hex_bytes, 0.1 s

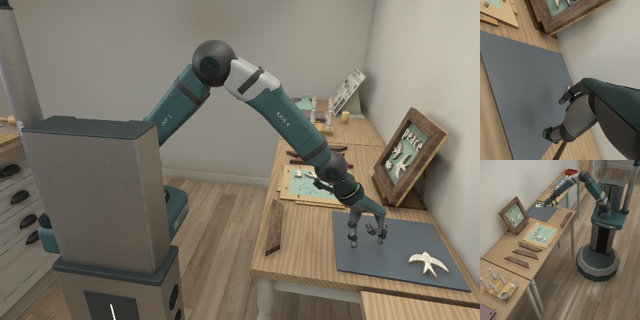R 334 517 615, 4 96 -28, 98 1 19, 39, tips 15 10 124, 15 84 125, 7 44 74. Base. Camera 1432, 0 42 91, 100 -1 0

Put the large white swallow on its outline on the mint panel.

800800800800800800984800800800800800800800800800704800807
